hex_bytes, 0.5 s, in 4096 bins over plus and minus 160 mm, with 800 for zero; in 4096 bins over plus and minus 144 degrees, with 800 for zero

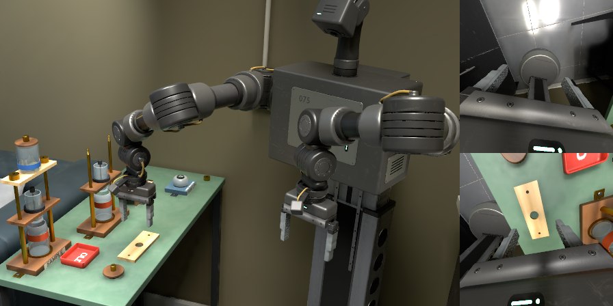R -253 757 1337, 0 100 0, -93 0 36, 76. L 196 619 1001, 0 100 0, -74 0 68, 110. Base. Camera 853, 1 37 93, 100 -3 0

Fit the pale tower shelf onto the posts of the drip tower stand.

8157C5A687FB8017F14F2800800800800800800000800800800
